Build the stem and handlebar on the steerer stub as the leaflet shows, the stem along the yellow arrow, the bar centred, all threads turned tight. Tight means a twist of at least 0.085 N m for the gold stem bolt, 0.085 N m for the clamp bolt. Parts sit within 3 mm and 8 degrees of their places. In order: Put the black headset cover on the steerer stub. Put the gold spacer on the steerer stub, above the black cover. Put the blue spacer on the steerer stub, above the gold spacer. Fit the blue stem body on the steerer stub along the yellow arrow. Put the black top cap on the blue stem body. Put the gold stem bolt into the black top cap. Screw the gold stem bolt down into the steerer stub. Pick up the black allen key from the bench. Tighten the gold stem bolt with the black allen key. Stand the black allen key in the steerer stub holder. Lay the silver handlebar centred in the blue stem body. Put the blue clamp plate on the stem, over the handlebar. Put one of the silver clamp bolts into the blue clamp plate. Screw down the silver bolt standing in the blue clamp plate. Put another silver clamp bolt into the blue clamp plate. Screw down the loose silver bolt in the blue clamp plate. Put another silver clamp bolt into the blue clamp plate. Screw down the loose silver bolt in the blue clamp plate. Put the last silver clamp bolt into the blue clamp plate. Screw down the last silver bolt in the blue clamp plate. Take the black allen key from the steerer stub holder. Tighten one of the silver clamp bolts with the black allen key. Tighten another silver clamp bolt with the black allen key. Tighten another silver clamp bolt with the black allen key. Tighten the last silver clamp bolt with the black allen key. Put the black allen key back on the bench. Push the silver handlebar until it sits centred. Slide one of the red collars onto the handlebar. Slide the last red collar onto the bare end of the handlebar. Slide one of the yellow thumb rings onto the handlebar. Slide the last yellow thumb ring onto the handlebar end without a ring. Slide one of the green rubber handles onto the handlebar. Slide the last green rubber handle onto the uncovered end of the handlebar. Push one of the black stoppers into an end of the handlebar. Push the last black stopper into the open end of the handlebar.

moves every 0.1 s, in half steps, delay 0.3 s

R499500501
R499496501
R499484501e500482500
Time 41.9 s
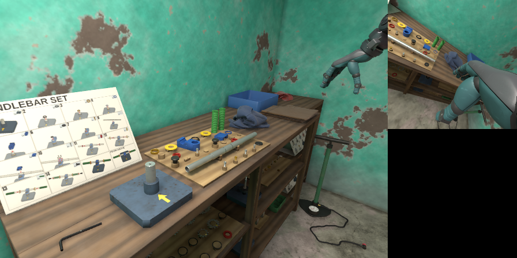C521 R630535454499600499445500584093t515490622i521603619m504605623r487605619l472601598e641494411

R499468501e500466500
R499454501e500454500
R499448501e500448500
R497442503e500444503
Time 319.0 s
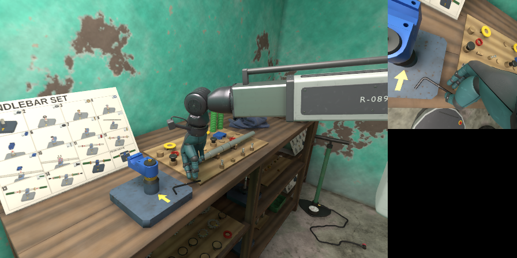C521 R501596401520586453467551579016t515532622i524563623m506564622r492531578l482532570e527535395

hold
hold
Rt500504500i500498500m500498501
Rt500505500i500497499m500496500
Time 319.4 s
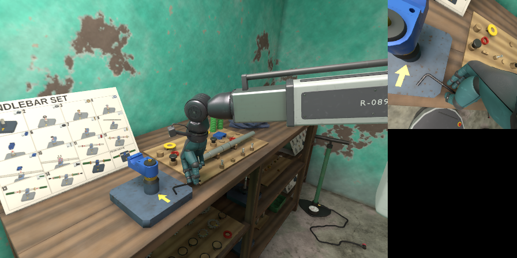C521 R502599400521586453465551579016t515532622i524563623m506564622r492531578l482532570e527537394

Rt500505500i500496499m500496500
Rt500504500m500495500
Rt500504500i500500501m500496500
Rt500504500m500495500
Rt500504500m500495500
Rt500499500i500498500m500500499
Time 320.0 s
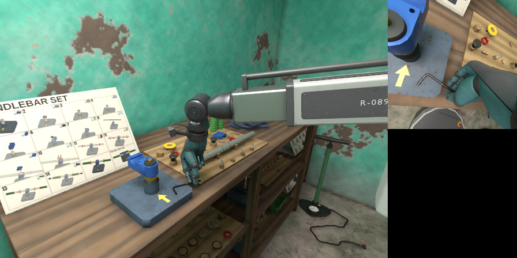C521 R502599399521586453465551579006t515537622i524559622m506558623r492531578l482532570e527537394

Ri500496499m500501500
Ri500495499
Ri500496499
Ri500496499
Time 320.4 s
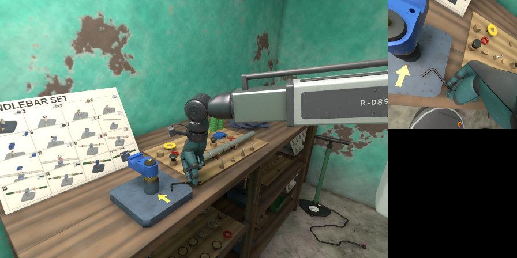C521 R502599400521586453465551579004t515538623i524560622m506556623r492531578l482532570e527536394

Rt500502499i499500500m500499499
Rt501507497i499498499m500496498r500500498l500500499
Rt501508497r500499496l501499497
Rt501506498i500497499l501499496
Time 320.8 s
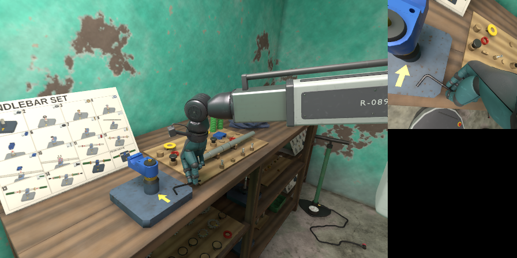C521 R502599399521586453465551579004t515537622i524555621m506557623r492531578l482532570e527537394

Rr500499496l502499496
Rr500499496l501499496
Rr500499496
R500492503t501509497i499495499m499495498r500499496l501500497
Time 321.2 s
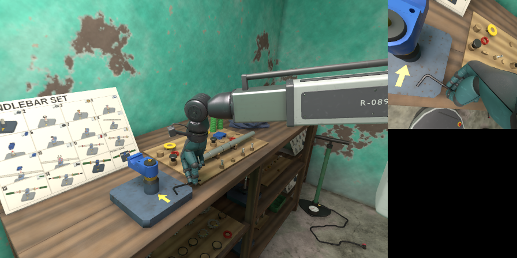C521 R502599399521586453465551579002t515539621i524556621m507556623r492530575l482531567e527537394

R500482503t501511496m499494497r500499496l501500497
R500472503499496501500i498494498r500499496l501500497
R496464504494490503500t501511496r500499496l501500497
R491468505489484505500m500495498r500499496
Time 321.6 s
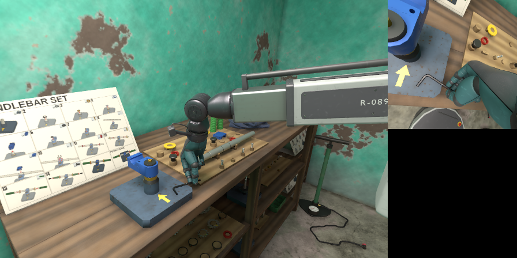C521 R501598400521586453465551579001t515539622i524555621m506556622r492529571l483530563e527535394

R486478505481476509500r500500496l500500498
R484484507480472511500
R483486508480470513500
R484486507481472515500
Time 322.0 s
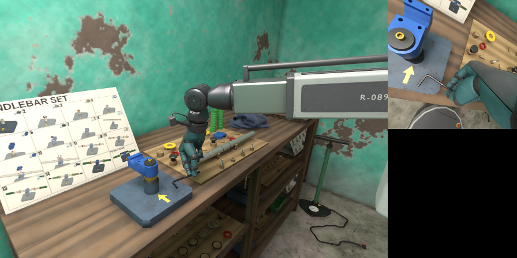C521 R500591400523584450456554572001t515539622i523555621m506555622r492528567l484530559e527530398

R484486507482472516500r499501498l501501499
R484486507482472519500
R484486507484474521500
R484486507485474522500
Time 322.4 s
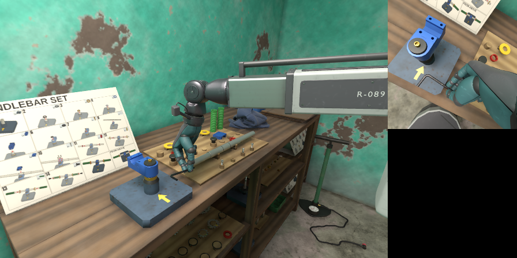C521 R496588400527579444437558551001t515539622i523555621m506555622r492528565l483530558e526529407

R484486507485474525500
R484486507486476526500
R484484507488478528500
R486484505489480529500
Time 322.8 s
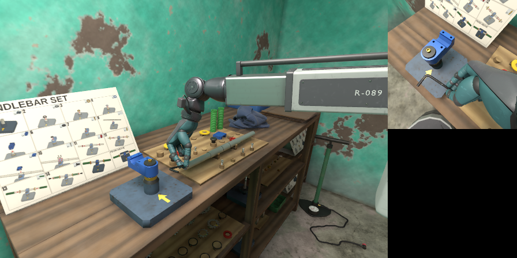C521 R493585401527576441421552532001t515539622i523555621m506555622r492529564l483531556e526530412

R486484505492480529500
R486486505492480529500
R486486505492482532500
R486484505493484534500t500511496r500500498
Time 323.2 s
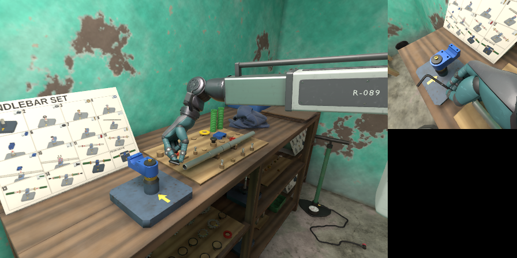C521 R489581402520576439406533511001t515539622i523555621m506555622r492529564l483531556e527532420

R486484505496486534500
R486484505496488534500
R487484507497490535500
R487484507499492537500
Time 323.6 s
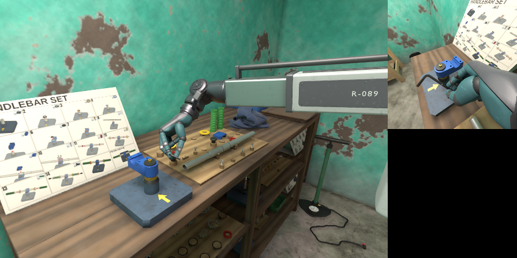C521 R485578403511577437401512498001t515539622i523555621m506555622r492529564l483531556e528534424

R486484505500494538500
R486486505502496537500
R487486504503498535500
R487484504504500537500
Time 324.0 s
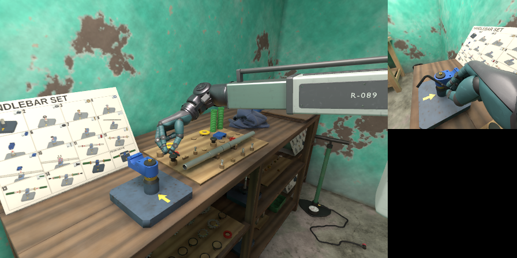C521 R481574404493577437402482489001t514539622i523555621m506555622r492529564l483531556e531538427

R487484504504500537500
R486486505506504536500
R486486505507506537500
R487486504509508536500
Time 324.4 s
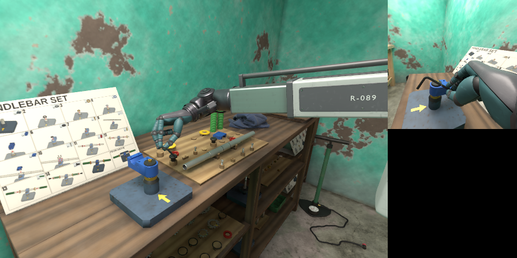C521 R477571404472575440411456486001t514539622i523555621m506555622r492529564l483531556e534542427

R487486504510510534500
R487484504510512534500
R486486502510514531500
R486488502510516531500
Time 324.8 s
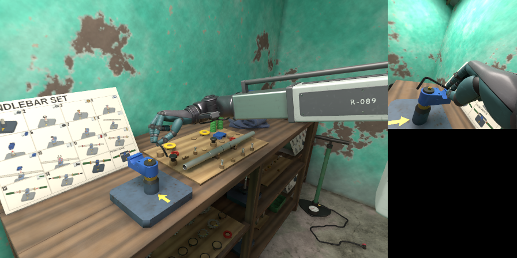C521 R472567405450568447426434487001t514539622i523555621m506555622r492529564l483531556e537547424

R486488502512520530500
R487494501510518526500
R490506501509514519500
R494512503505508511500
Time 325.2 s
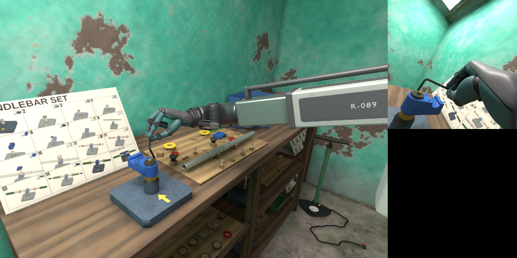C521 R468564406429557459443419488000t515542621i522552620m506555622r492529564l483531556e538551419

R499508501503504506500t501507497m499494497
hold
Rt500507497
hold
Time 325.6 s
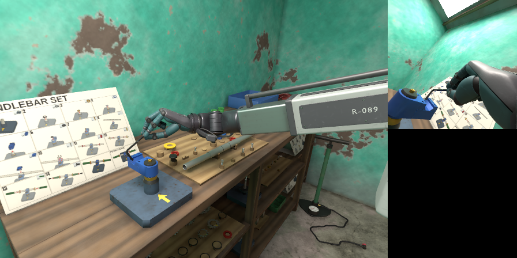C521 R466565407419550469452413487000t515542621i523552620m506556623r492529564l483531556e539555416

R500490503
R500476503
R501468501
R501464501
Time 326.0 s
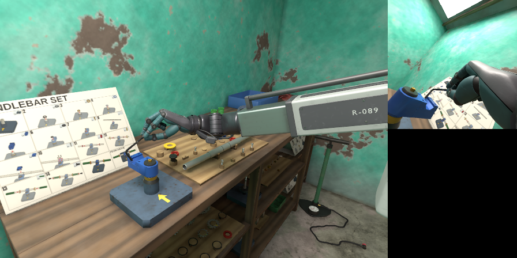C521 R466565406419550470452413487000t515542621i523552620m505555622r492529564l483531556e539555416

R504462502497498494500
R510462499496494484500
R513468496495490477500
R517476495492490471500t499507498i500498500
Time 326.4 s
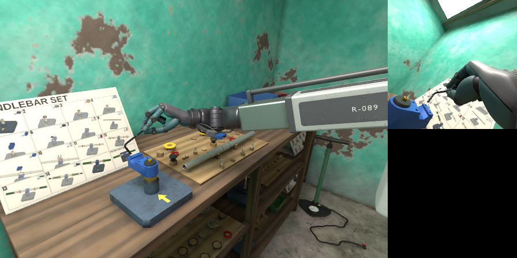C521 R466558406419550470451414487000t515542621i523552620m505555622r492529564l483531556e539548416

R517482495493490466500
R517484495494490464500
R516486496495492466500t499508497i499497499m500493497
R514488495495496466500
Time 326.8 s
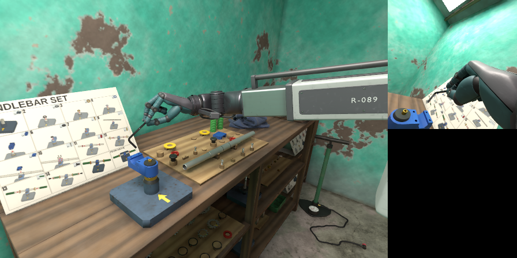C521 R469552405432563462436424487000t515542621i523552620m505555622r492529564l483531556e540535417

R514490495497500465500
R511492495498502463500
R510494496500502465500
R510494496500502465500
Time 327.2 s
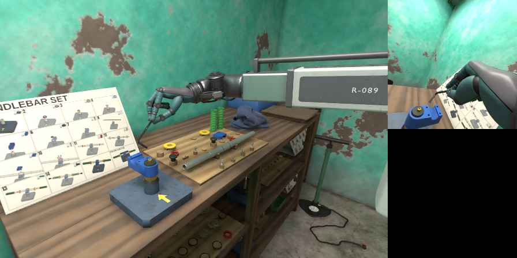C521 R473550403453577456419443486000t515542621i523551620m505555622r492529564l483531556e538524418

R510494496500504465500
R509496497500506465500
R509498497504508466500
R509496495507514469500t498508496m500493497
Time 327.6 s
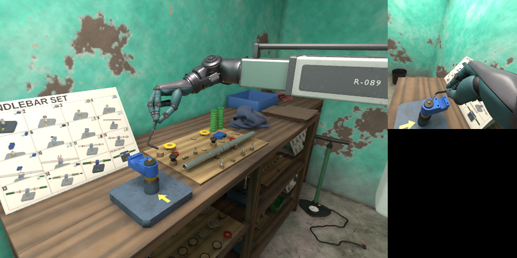C521 R476549401476587457406467488000t515542621i522551620m505555622r492529564l483531556e534514416

R509496495508520473500
R511498495509524478500
R511500495512526481500
R511500495512528483500
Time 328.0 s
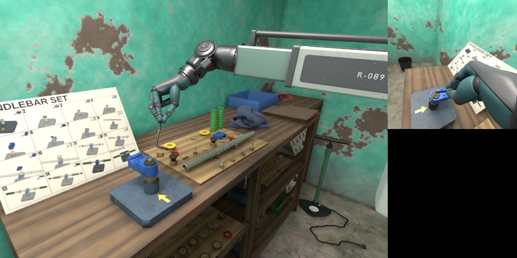C521 R479549400494592460400492496000t515542621i522551620m505555622r492529564l483531556e531507411

R510502493512528483500
R513506493513528482500
R511508495513530482500
R513510493513530485500
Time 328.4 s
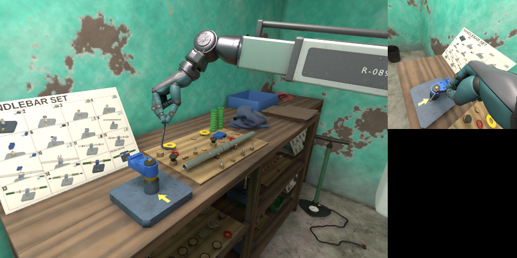C521 R481550399501595468402506517000t515542621i522551620m505555622r492529564l483531556e532503401

R514520492513530488500
R517534492514530492500
R522550491517530498500
R524564488520530503500
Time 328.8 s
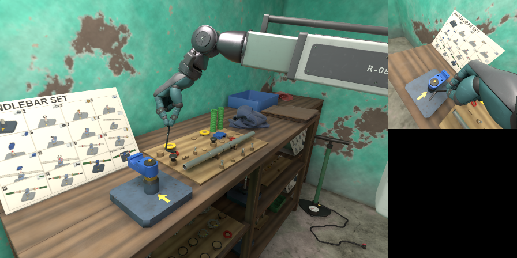C521 R484551397506597476408515537000t515542621i522551620m505555622r492529564l483531556e531502393

R524570488520530506500
R524572488518528505500
R520568492514522503500
R513556496510514502500
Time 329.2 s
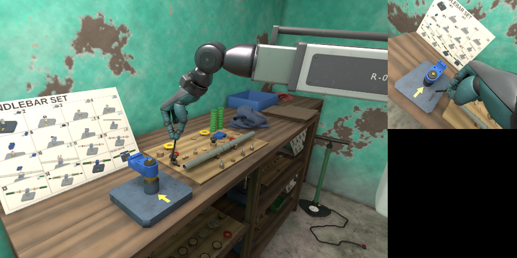C521 R489564395503599489422509562000t515542621i522551620m505555622r492529564l483531556e537514378

R506538500504508502500
hold
R501502501
hold
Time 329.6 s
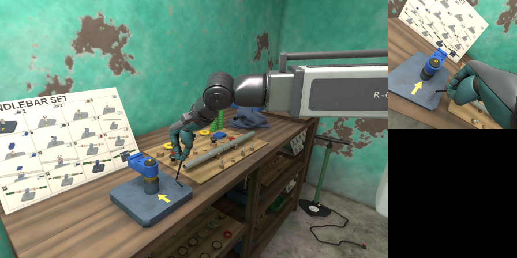C521 R492578393500600498432501573000t515542621i522551620m505555622r492529564l483531556e539525371

Rt498508497m500492497
R499502499t498506498i500499500m500494498
R496506496t499504499i501500500m500495498r500500499l500500501
R493506493501500499500t499504499i501501500m500496498r500501500l500500502
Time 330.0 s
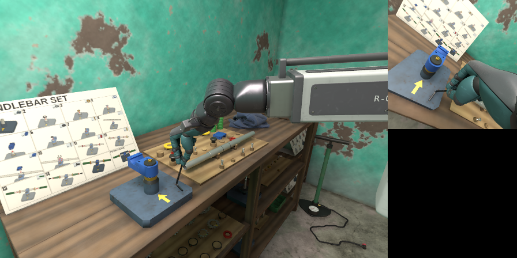C521 R493579393499600498432501573000t515542621i522551620m505555622r492529564l483531556e539525371

R493506490t499503499r499501501l501500504
R496504493m500497499r499501503l501500505
R499502499t499503499i500501500r499500503l501500505
Rr500500503l501500504
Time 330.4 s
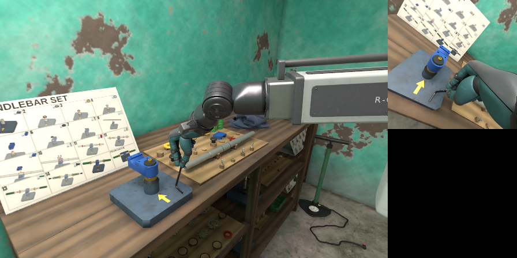C521 R491580391500600499432501573000t515541622i523552620m506554623r492529564l483531557e538526369

Rt500502499r500500502l501500504
Rr500500502
R500502503m500497498l500501503
R499506501i500501500
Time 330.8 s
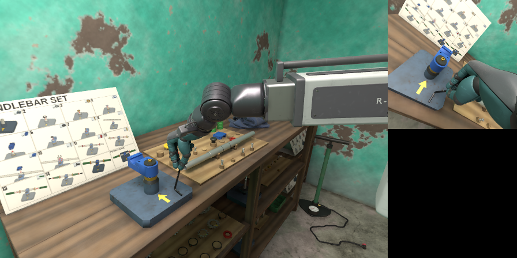C521 R491580391500600499432501573000t515541622i523553621m506555623r492529569l483531561e537527369

R500508503m500498499
R504506507r500501500l501500502
R508506509500502500500
R511506509
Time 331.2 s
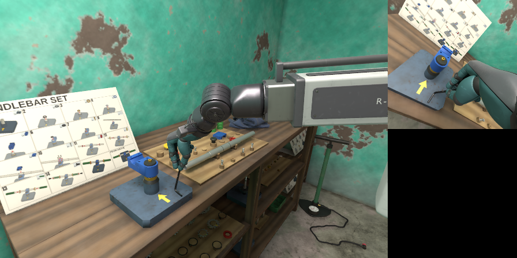C521 R491581390500600499432501573000t515541622i523553621m506555623r492530572l482531564e537527369

R512508510500502500500l500500501
R512508513500504500500
R512508513
R514508512499504499500
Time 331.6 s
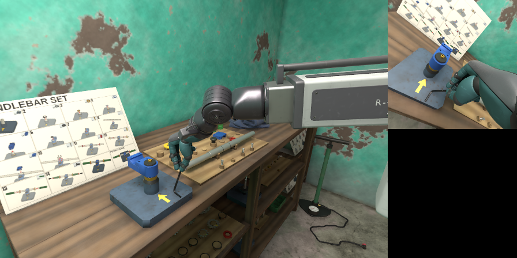C521 R493583392500600499433501574000t515541622i523554621m506555623r492530573l483531565e539529370

R514508512
R511508512500504500500
R511510512
R512512510500504500500
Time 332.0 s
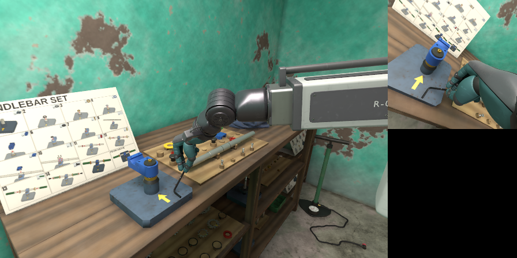C521 R495585394501600499435501576000t515541622i523554621m506556623r492531572l482531565e541530371

R511510509
hold
hold
R500500503
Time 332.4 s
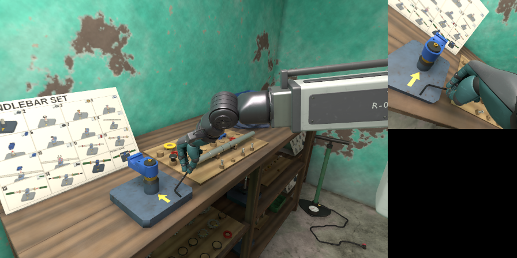C521 R498587396500600499437501578000t515541622i523554621m506556624r492531572l482531565e543532372

hold
R501504504
R505508506500502500500
R507514507500504500500
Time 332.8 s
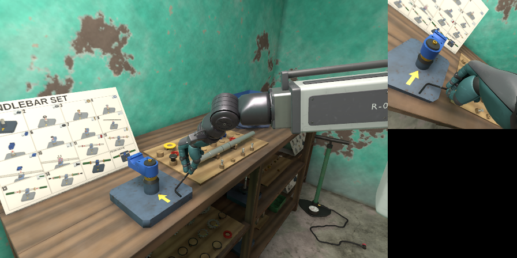C521 R498587396500600499437501578000t515541622i523554621m506556624r492531572l482531565e543532372

R508518509500504500500
R508520509500504500500
R507520507500506500500
R507518507
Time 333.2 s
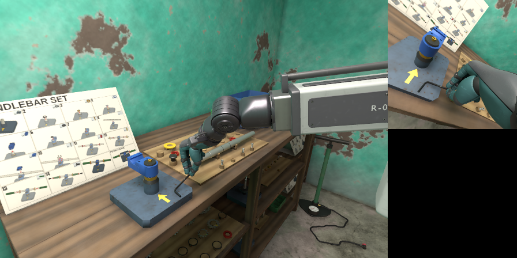C521 R499590397500600499439501579000t515541622i523554621m506556624r492531572l482531565e543534372

R505518506499504499500t501502500r499500500
R504518504499504499500
R503516503500504500500
R503512503
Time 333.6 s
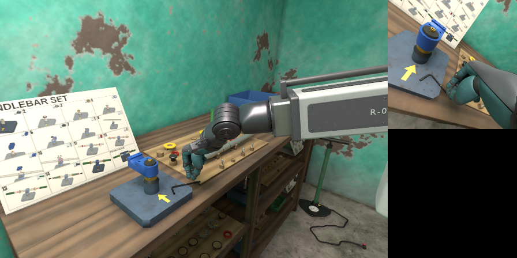C521 R501594398501600499442501581000t515542621i523554621m506553622r492531573l482531565e544538373

R501510504500502500500
R501510504
R500508503500502500500
hold
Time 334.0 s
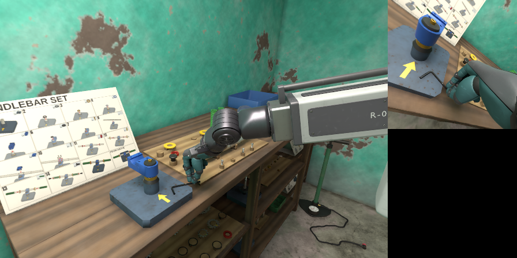C521 R501598398501600499443501582000t515543622i523554621m506553622r491531573l482531565e543540373

hold
R501500501
hold
hold
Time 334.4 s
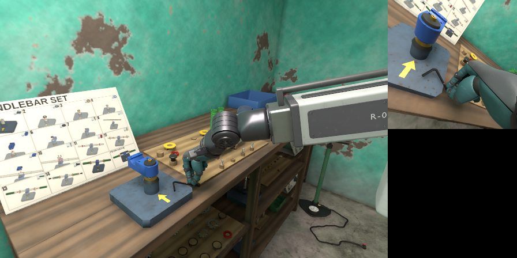C521 R501599398501600499444501583000t515543622i523554621m506553622r491531573l482531565e543541373

R500496503
R500490503
R500488503
R500488503
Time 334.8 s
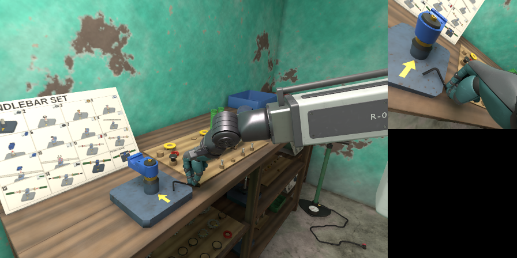C521 R501598398501600499444501583000t515543622i523554621m506553622r491531573l482531565e543541372

R500488503
R503488503
hold
R500498503
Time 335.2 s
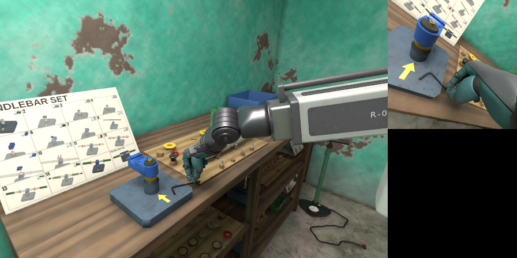C521 R501596398501600499444501583000t515543622i523554621m506553622r491531573l482531565e543539373

hold
hold
R497496506492504494500
R495494510482508489500t500498500i500502501m500502500r500500501l501501502
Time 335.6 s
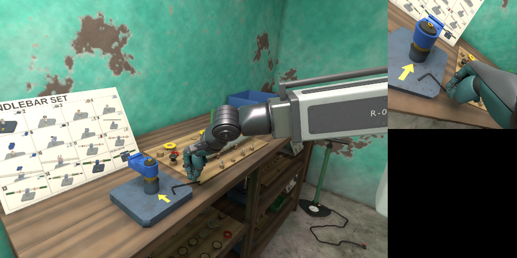C521 R501595398501600499444501583000t515543622i523554621m506553622r491531573l482531565e543538373

R494492514476512486500t500493500i500506501m500507500r500500502
R494490517474514486500t500490501i500508502m500509501r500501504l500501504
R492492518471514486500t500491500i500507501
R491492517469512485500t500495500m500504500
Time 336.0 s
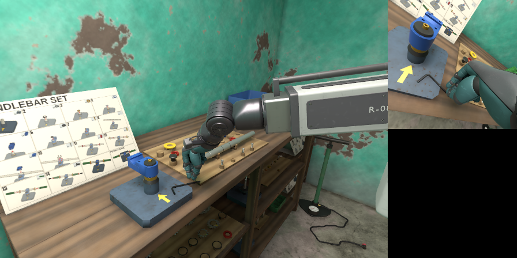C521 R501594399507599488449514585000t515541622i523556622m506555622r491531574l482531566e538535377

R492494515471512483500r500500501l500501502
R495498513472512485500
R498506507478510488500
R501512501483508491500
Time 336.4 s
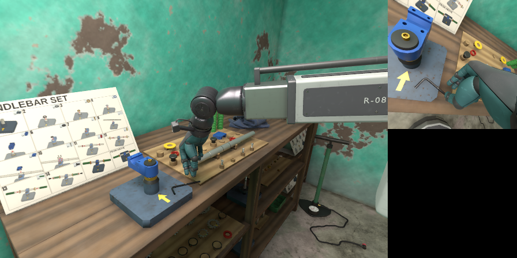C521 R499592401515592465461538584015t515532622i523563623m506563623r491532578l482532569e529531389

R501510499490504495500
hold
hold
hold
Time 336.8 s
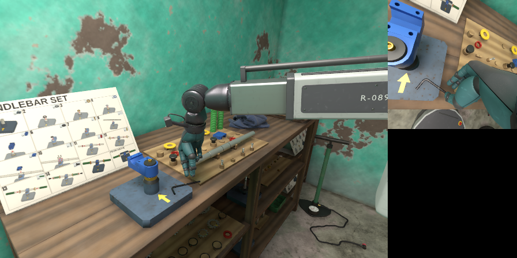C521 R499593401519586452469551580016t515532622i523563623m506563623r491531578l481533570e525532395

R503510497
R503522492
R505526490
R506522489
R504514493
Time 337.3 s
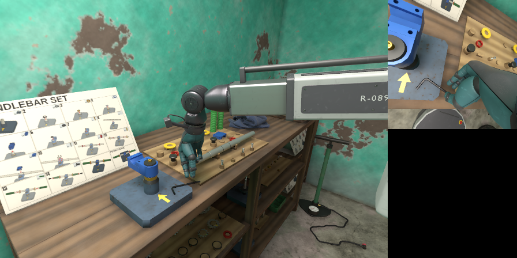C521 R499595400519586452469551580016t515532622i523563623m506563623r491531578l481533570e525534394

hold
hold
hold
Rt500504500i500496499m500497500
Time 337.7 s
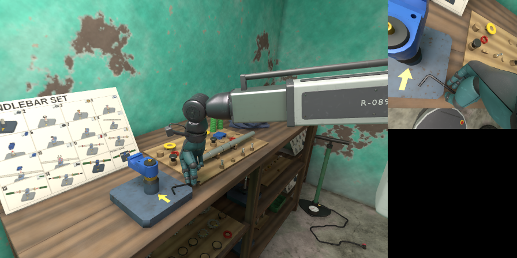C521 R500599398519586453469551580016t515532622i523563623m506563623r491531578l481533570e526537393

Rt500505500i500494499m500496500
Rt500505500i500496499m500496500
Rt500504500i500499500m500495500
Rt500504500i500498499m500496500
Ri500496499m500495500
Rt500499500i500497499m500499500
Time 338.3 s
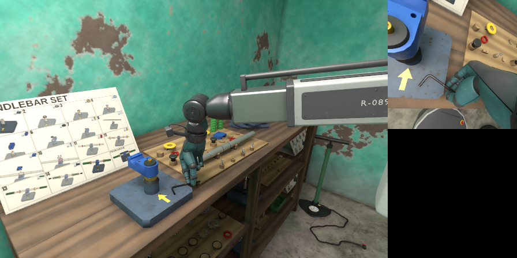C521 R500599398519586453469551580006t515537622i523558622m506559623r491531578l481533570e526537393

Rt500502499i500506501
Rt500507497i500505501m500498498r500499497l501499498
Ri500503501r500499496l502499496
Rr500499496
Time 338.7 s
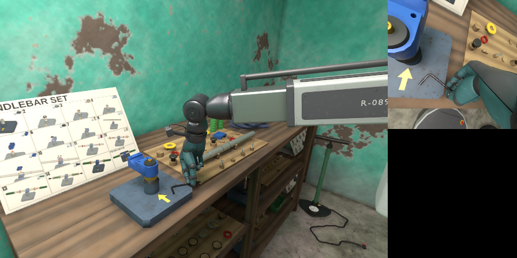C521 R500599398519586453469551580004t515537622i524556621m506556623r491531578l481533570e526537393

Rt500503499m500497499r500499496l502499496
Rr500499496l501499496
Ri499498500m500496499r500499496
Rr500499496
